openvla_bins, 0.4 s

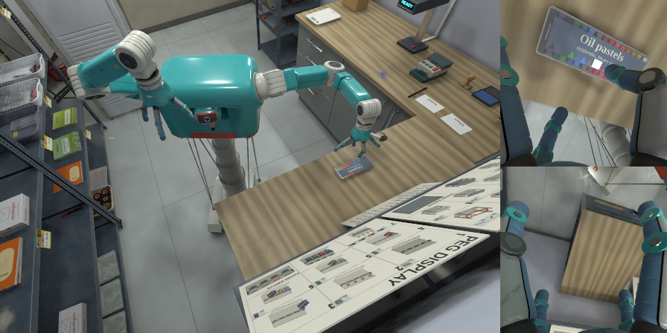R -242 -144 756, 8 55 83, 99 1 -11, 126, tips 0 -73 123, 72 0 123, 0 72 123, -72 0 123. L 475 -76 1130, 9 69 72, 6 72 -69, 58, tips 0 37 123, 93 0 111, 0 -35 124, -96 0 108. Base. Camera 1027, -8 -56 -83

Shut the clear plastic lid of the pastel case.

128 128 128 128 128 128 255 128 128 128 128 128 128 128 128 128 128 128 128 173 65 137 147 126 127 160 128 128 128 128 128 128 128 128 128 128 128 128 128 128 128
